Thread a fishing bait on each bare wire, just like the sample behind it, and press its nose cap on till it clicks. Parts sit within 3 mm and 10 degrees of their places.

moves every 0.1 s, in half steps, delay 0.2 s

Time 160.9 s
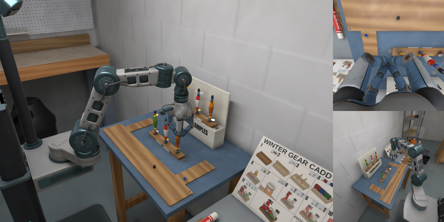C528 R519647486501600500517500599006t500487657i513500657m500512658r487500658e447584475

R499486538
R501496516
hold
R500500500
hold
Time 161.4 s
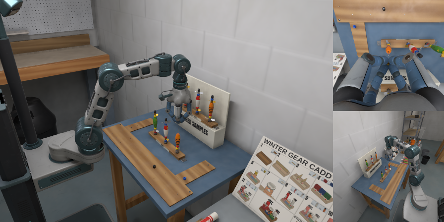C528 R518642498500600500517500599006t500487657i513500657m500512658r487500658e449584479

hold
R500522500
R500540502i495500498m499491495
R500538502
R500528500
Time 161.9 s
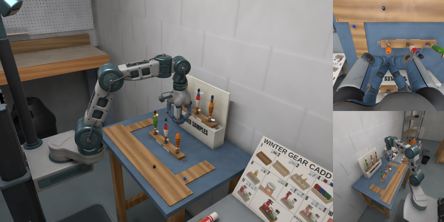C528 R518647498500600500517500599006t500487657i514500657m500512658r487500658e449585479

R498522500
R500520500
R500530500
R500538500e505506492
R500532500
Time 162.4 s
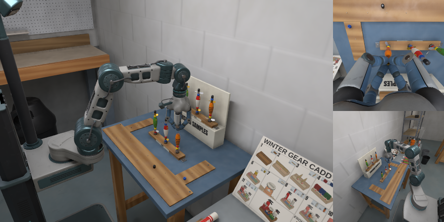C528 R518653498500600500517500599006t500487657i514500657m500512657r487500658e449585478

R500518500
hold
hold
hold
R500498500t500502499i497500499m499495498r504500498
R500494500t500499500i500500499m500499500r501500500
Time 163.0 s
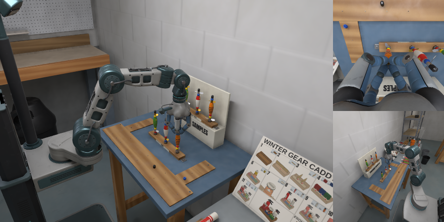C528 R518658498500600500517500599006t500487657i514500657m500512657r487500658e449586477

R500484500t500498500i502500500m500502500r498500500
R500472498t500496500i504500500m500504500r496500500
R503462486t500494500i507500500m500509499r493500499
R504462468i505500500
R508484438m500505500r496500500
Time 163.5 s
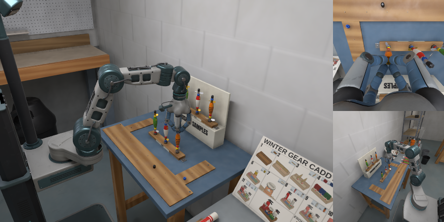C528 R518653497500600500517500599015t500482657i518500657m500516658r483500658e449585477

R512514415
R513540403
R513554405
R513562407
R512564411
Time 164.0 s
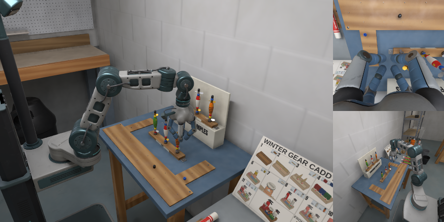C528 R521657475500600500517500599023t500480657i521500657m500521658r479500657e450586468

R510562417
R509554426
R508538446
R504522466
R501510488
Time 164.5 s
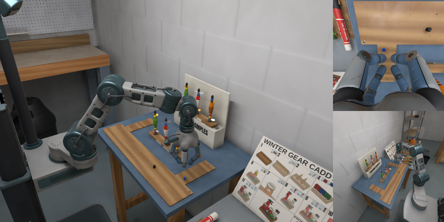C528 R524673454500600500517500599023t500479657i521500657m500521658r479500658e454591460

R500502496
hold
hold
R500508502
R500520502
R500538500e507512492
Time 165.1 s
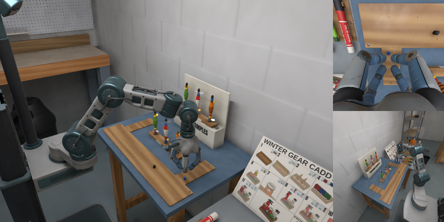C528 R524674453500600500517500599023t500479657i521500657m500521658r479500658e455591459

R500550500
R500552500
R500546502
R500532500
R500520500t500504500i496500500m500495500r505500500
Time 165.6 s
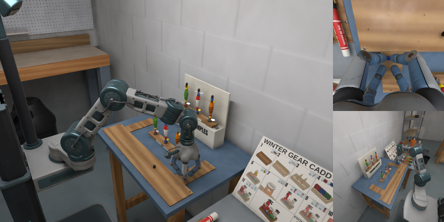C528 R525685453500600500517500599023t500479657i521500657m500521658r479500658e458594458

R500510500
Rt500504500i496500500m500495500r505500500
Rt500504500i496500500m500495500r505500500
Rt500504500i496500500m500495500r505500500
Rt500505500i496500500m500495500r505500500
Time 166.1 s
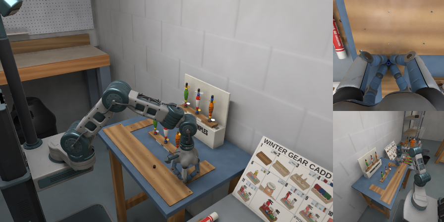C528 R525689453500600500517500599014t500484657i517500657m500517658r484500658e458595458

R498506500t500499500i501500500m500499500r503500500
Rt500502498i496500497m500495497r505500497
Rt500505497i492500496m500491495r508500495
Rm500492496r507500496
hold
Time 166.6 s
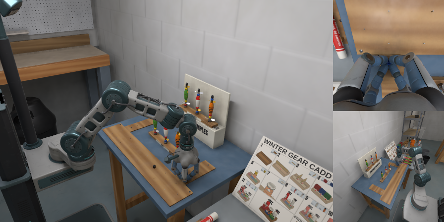C528 R525689453501600500517500599009t500486657i515500657m500514657r487500658e458595458

R498504498t500504498
R498498500
R498488500
R500464504
R499440510
R496420526
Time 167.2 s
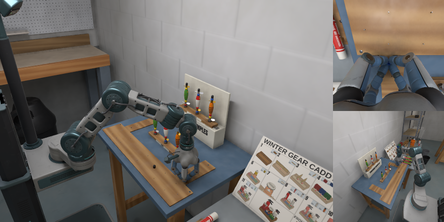C528 R525685453500600500517500599008t500487657i514500657m500513657r488500657e457594458

R493410546
R491412566
R490418578
R490426583
R488430587
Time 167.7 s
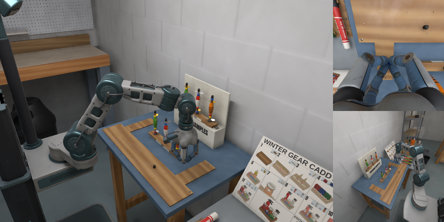C528 R523665465501600500517500599008t500487657i514500657m500513657r488500657e451587465

R487434591
R487438591
R488448585e502500532
R489458575
R492474550
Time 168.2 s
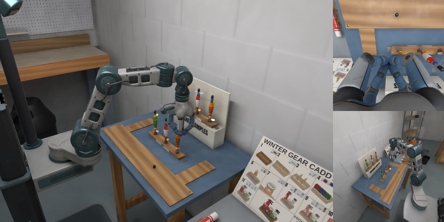C528 R519646491501600500517500599008t500487657i514500657m500513657r488500657e448585475

R496488528
R499498510
R500500502
hold
hold
